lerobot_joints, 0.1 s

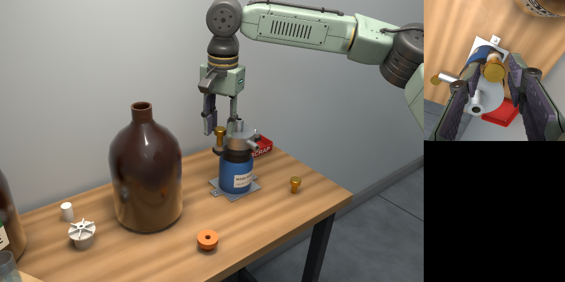R joints 21 113 -87 83 112 -96 113, 731 224 191, 0 0 -100, 74 67 0, 37. Torso joints 589. Base. Camera 50 493 584, 81 -30 -51, -33 -94 3
{"j1.pos": 20.6, "j2.pos": 112.7, "j3.pos": -86.5, "j4.pos": 83.4, "j5.pos": 112.4, "j6.pos": -95.8, "j7.pos": 112.6, "grip.pos": 31, "t1.pos": 588.7, "forward.pos": 0.0, "left.pos": 0.0, "turn_left.pos": 0.0}

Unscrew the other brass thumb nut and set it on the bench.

{"j1.pos": 20.6, "j2.pos": 112.6, "j3.pos": -86.3, "j4.pos": 83.2, "j5.pos": 112.3, "j6.pos": -96.0, "j7.pos": 140.0, "grip.pos": 31, "t1.pos": 587.9, "forward.pos": 0.0, "left.pos": 0.0, "turn_left.pos": 0.0}
